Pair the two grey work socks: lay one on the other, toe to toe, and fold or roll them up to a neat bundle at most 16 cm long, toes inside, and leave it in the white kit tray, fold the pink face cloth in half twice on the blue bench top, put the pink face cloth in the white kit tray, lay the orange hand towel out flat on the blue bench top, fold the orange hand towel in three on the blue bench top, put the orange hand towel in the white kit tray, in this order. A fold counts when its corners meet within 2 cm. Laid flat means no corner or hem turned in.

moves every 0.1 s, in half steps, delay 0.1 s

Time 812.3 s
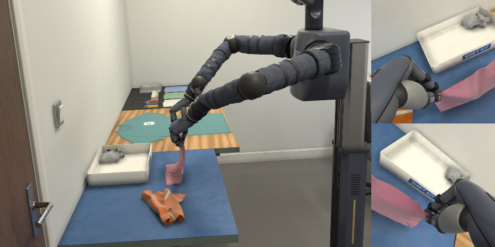C515 R488643755501600493400500492000t515544624i523553626m504546625r488547621l472549609e557556816 L489642698502593537600499497000t513460626i521452625m504453625r488453621l473451609e552572613

R544538500 L544538500
R541534501e508518510 L541534501
R539532500 L538532502e511522493
R537530501 L538530502e511518493
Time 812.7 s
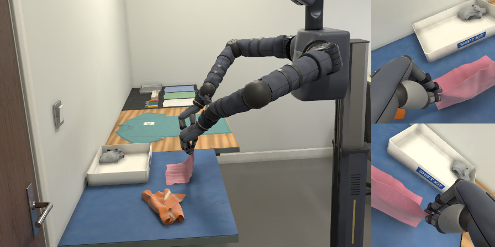C515 R497651755501600493400500492000t515544624i523553626m504546625r488547621l472549609e559561819 L499650698502593538600500497000t513460626i521452625m504453625r488453621l473451609e555578610

R538530502 L537528501
R538528502 L538528502
R534524501 L535526500
R519514499 L521516500
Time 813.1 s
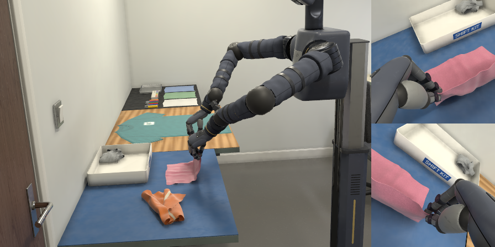C515 R506657756501600493400500493000t515544624i523553626m504546625r488547621l472549609e562566821 L507657699502593537600499497000t513460626i521452625m504453625r488453621l473451609e558583609

hold
hold
hold
hold
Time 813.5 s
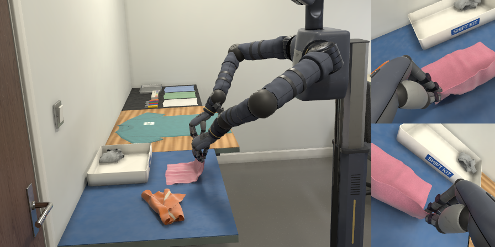C515 R507658756501600493400501493000t515544624i523553626m504546625r488547621l472549609e562566821 L508658699502593537600499497000t513460626i521452625m504453625r488453621l473451609e558584609

hold
hold
R485508498501500498500 L483508497501500498500
R467518497500500496500 L464518498500500496500
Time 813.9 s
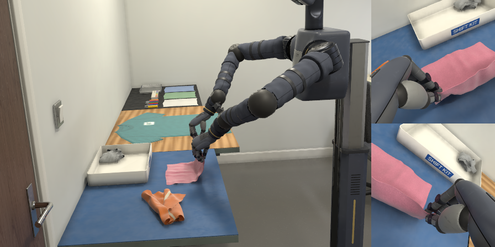C515 R507659756501600493400501492000t515544624i523553626m504546625r488547621l472549609e562566820 L508658699502593538600499497000t513460626i521452625m504453625r488453621l473451609e558584609

R458526496501500491500 L455524497500500493500e480492526
R455526497501500491500 L452524495499500490500e476486530
R455526497501500491500 L452526495499500490500e475488534
R457526498502500489500 L453526498500500488500
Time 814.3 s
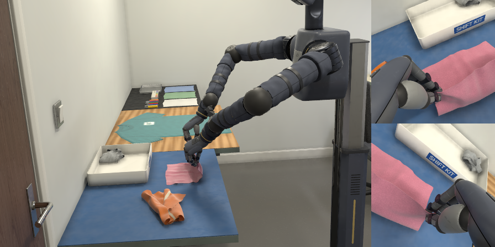C515 R498664755507600494401507492000t515544624i523553626m504546625r488547621l472549609e555567812 L498663698508592537600493497000t513460626i521452625m504453625r488453621l473451609e553582616

R455526497503500488500e473516454 L453528498498498487500
R454530496501500487500e478524455 L451530497499498486500
R454532496501500487500e478530450 L451532497499500486500
R454530499501500487500e483536450 L448528497498500487500
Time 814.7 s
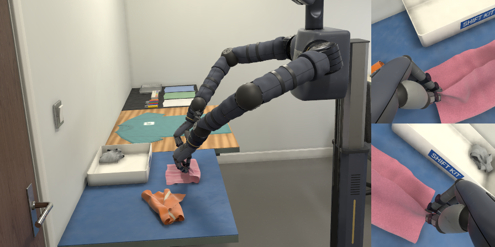C515 R488671754517598495402517492000t515544624i523553626m504546625r488547621l472549609e550572802 L488670697517591537598482497000t513460626i521452625m504453625r488453621l473451609e547580627

R460528497501500487500e487542451 L454526499500500488500
R464524498502500489500 L461526500500500488500
R466524499502500492500 L462524498499500490500
R466524499502500492500 L463524499500500493500
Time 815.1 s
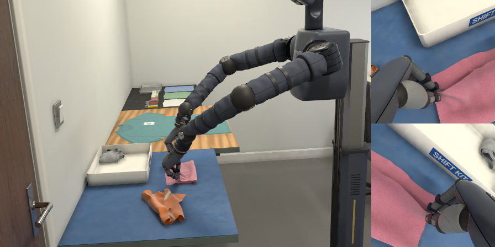C515 R480677754527596495404527492000t515544624i523553626m504546625r488547621l472549609e548581791 L478676697526589537596473497000t513460626i521452625m504452625r488453621l473451609e547588640

R470522499501500494500 L468522500499500495500
R478518499499500497500 L478520499499500497500
R490510501 L491512499
L498504499
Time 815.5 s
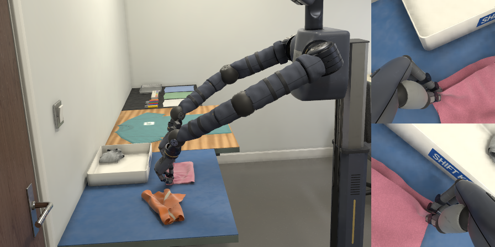C515 R474681753531595495405531492000t515544624i523553626m504546625r488547621l472549609e548588781 L473681697530588537595469497000t513460626i521451625m504452625r488453621l473451609e548594653

R500500500
hold
hold
R499500502
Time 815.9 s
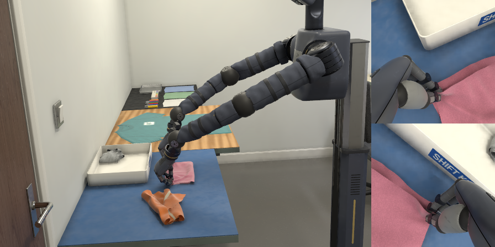C515 R474681753531595495405530492000t515544624i523553626m504546625r488547621l472549609e548588781 L473681697529588537595470497000t513460626i521451625m504452625r488453621l473451609e548594653

hold
hold
Le504510500
hold
